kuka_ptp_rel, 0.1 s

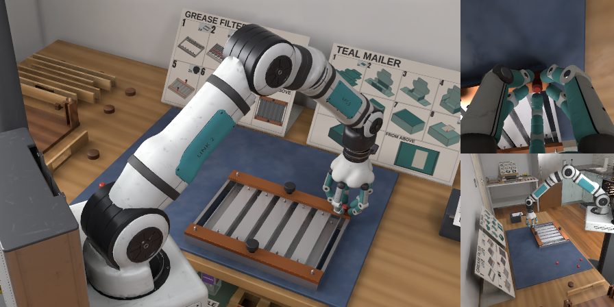R joints -9 45 87 0 48 132, 657 96 860, 0 0 -100, -54 -84 0, 26, tips 0 -21 146, 20 -6 146, 13 17 147, -13 17 147, -20 -7 147. Torso joints 663. Base. Camera -183 -720 1833, 42 69 -59, 87 -50 4

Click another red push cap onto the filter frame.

PTP_REL {A1 0.00, A2 -0.41, A3 0.04, A4 0.00, A5 0.36, A6 0.00}
GRIP(29.5)
